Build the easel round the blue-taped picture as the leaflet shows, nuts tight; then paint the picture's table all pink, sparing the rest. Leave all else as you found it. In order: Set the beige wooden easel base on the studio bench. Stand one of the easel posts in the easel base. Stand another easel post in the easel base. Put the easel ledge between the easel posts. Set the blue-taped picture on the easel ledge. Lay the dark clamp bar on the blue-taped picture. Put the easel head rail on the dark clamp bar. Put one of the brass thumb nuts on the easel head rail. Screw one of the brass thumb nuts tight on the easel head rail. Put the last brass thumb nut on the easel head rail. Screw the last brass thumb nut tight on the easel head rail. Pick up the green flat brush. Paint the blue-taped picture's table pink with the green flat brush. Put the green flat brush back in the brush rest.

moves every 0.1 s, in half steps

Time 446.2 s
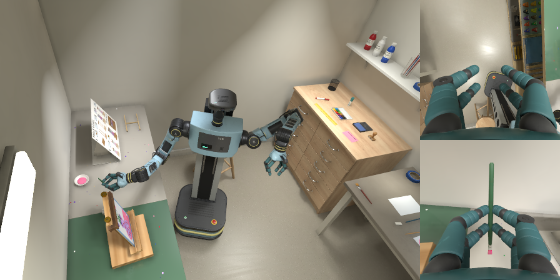C544 R385845493406533491484481597001t518493631i519510631m481509630r481492630e458859564 L617783486496595469401491485036t519526631i519474631m481474631r481526631e653753568

R378516578476552485500e479486461
R378516578477548487500e471482463
R378516578480544490500e464478467
R381520579483536493500e458478482
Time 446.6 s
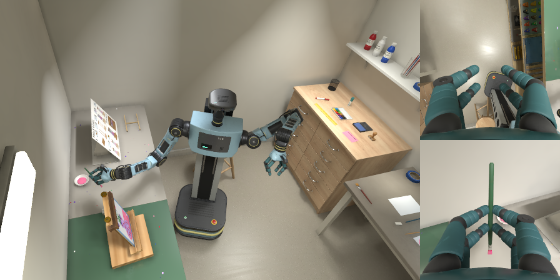C544 R363848507410541513511494599001t518493631i519510631m481509630r481492630e453856558 L617783486496595469401491485036t519526631i519474631m481474631r481526631e653753568

R381520579489524497500e454476496
R381522579494514500500e455476510
R381522579e453472517
R381526579t501525486e450470521
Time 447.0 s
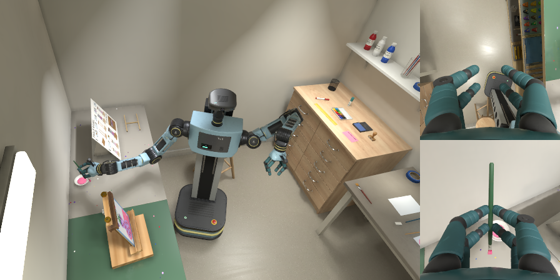C544 R342853520411542519520497598001t518493631i519510631m481509630r481492630e445852559 L617783486496595469401491485036t519526631i519474631m481474631r481526631e653753568

R384526576
R403524565
R429518548
R461510529
